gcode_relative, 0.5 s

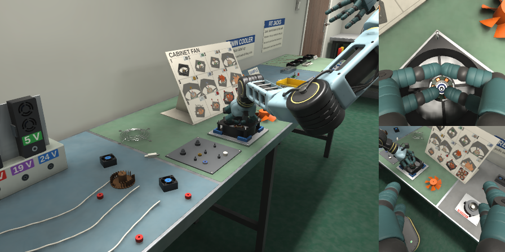R 433 -146 387, 50 63 -60, 82 -56 9, 112, tips 19 -66 131, 19 66 131, -19 66 131, -19 -66 131. L 517 260 43, 54 -35 -77, -55 -84 -1, 0, tips 19 5 109, 19 -8 109, -19 -11 109, -19 11 109. Base. Camera -218 1015 462, 74 -54 -39, -59 -81 0

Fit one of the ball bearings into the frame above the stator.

T2 G91 G1 X0.1 Y0.6 Z-0.8 A0.0 B0.0 C0.0 S2.3
T2 M100 (thumb) 0.0 5.9 1.4
T2 M100 (index) 0.0 -5.0 1.4
T2 M100 (middle) 0.0 -4.1 1.0
T2 M100 (ring) 0.0 3.7 0.2
